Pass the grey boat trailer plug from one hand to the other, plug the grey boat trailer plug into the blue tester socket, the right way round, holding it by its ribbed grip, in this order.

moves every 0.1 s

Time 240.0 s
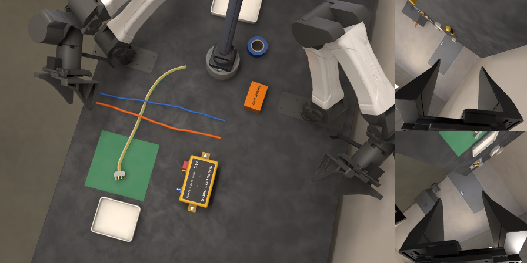C579 R421713306484547413581457461075 L576714253440539430579544457075

R500500500500500500485 L500500500500500500475
R497497497500500501500 L500500499501501499500
R493492493501501504500 L499499497503503496500
R493489486504498505500 L495496492505507494500
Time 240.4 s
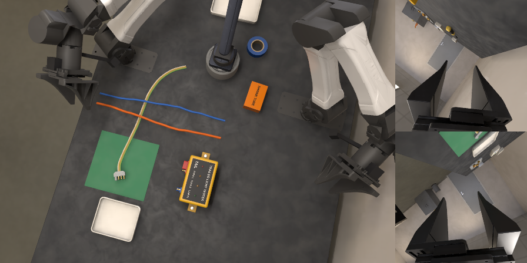C579 R421713306484548413582457462060 L575715253439540431578545457050

R494487478507495506500 L490492486506512491500
R497486472510491506500 L484487478505516488500
R501488469513488505500 L478484473504519486500
R504493468516486505500 L472486472504521485500
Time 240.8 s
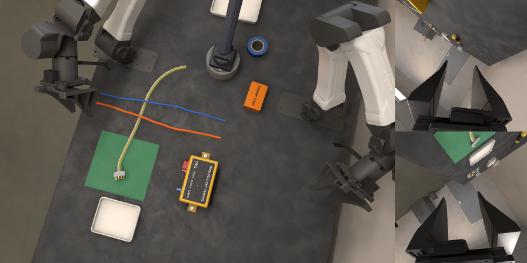C579 R423712300493556418586461466060 L570711248432547443574541446050

R506497468517484506500 L467488471504522485500
R507499469517483507500 L463491472504523484500
R508502470517483507500 L460494473504523484500
R509504472517482507500 L455497476503523483500
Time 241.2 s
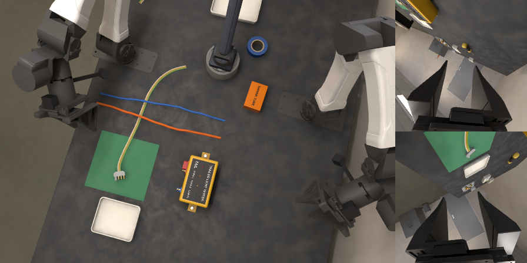C579 R426712290504568426591468476060 L559708241427556461564535431050

R510505472516482507500 L451500478502523483500
R511508472516481508500 L446502482501524483500
R512510472516481508500 L444505485500524483500
R514514471516481508500 L441507489499524483500
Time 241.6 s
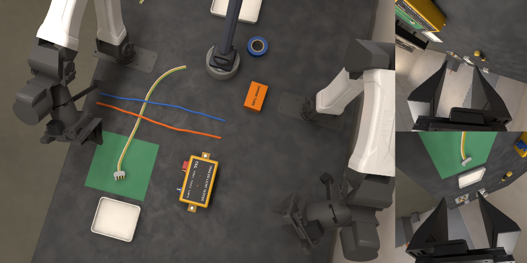C579 R430714282513577438596474488060 L543707235427565478550528418050

R516517470515481508500 L438509492498524484500
R519521469514481509500 L436511498498524484500
R521524468513481509500 L434513502497524484500
R523526465510482509500 L433515507496524484500
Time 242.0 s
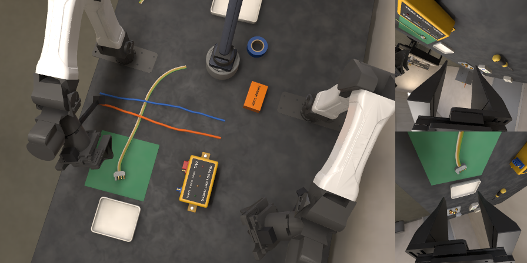C579 R436719273518585450598480501060 L524709235431572493532522408050

R522527461506484509500 L431517512495524484500
R519532466503488507500 L431519519494524484500
R515538475503492505500 L430520524494524485500
R510540483502496503500 L431521529493524486500
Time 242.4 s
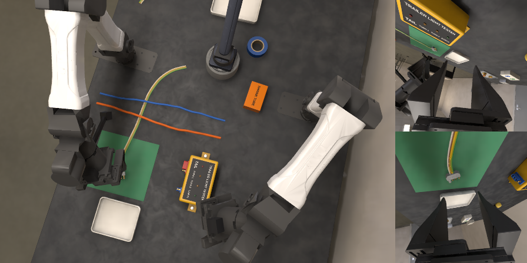C579 R442728267520589459598484512060 L503713240439579505512515402050

R506539489502498502500 L434521533493523487500
R503536495 L443520531494520489500
R502532501502500501500 L456517526495516492500
R501526504503500501500 L472513518496511494500
